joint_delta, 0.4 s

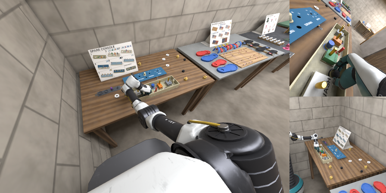R joints 40 -7 42 -41 -91 105, 551 -272 33, 0 0 -100, -14 -99 0, 24, tips 14 25 125, 24 63 125, 6 64 125, -10 43 56, -22 42 51. Torso joints 428. Base. Head -25 52. Camera 62 -35 704, 55 -26 -79, -42 -91 0

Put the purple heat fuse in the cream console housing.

R496499521499487489504t500499500i500502500m500501500r500500501l500500500 B500500500 E501500
